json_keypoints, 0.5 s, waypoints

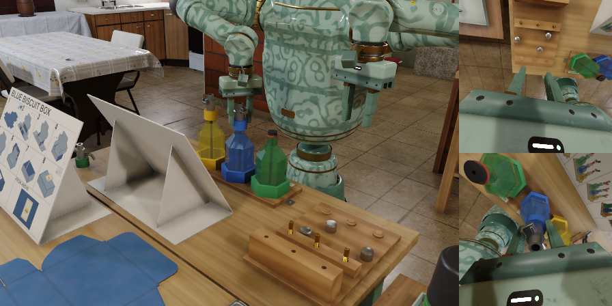R 385 32 195, 0 0 -100, 92 -40 0, 40. L 391 410 306, 1 -1 -100, 0 -100 1, 39. Base. Camera 1096 867 590, -57 -71 -42, -78 63 1
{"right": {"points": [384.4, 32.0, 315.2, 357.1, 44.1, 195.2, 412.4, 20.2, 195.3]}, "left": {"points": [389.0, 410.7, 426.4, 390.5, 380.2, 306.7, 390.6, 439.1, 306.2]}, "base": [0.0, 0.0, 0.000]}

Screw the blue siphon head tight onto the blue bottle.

{"right": {"points": [384.9, 31.9, 314.7, 363.6, 44.9, 194.6, 407.6, 19.3, 194.8]}, "left": {"points": [389.4, 410.9, 426.4, 390.8, 380.3, 306.7, 390.9, 439.2, 306.1]}, "base": [0.1, 0.0, 0.000]}
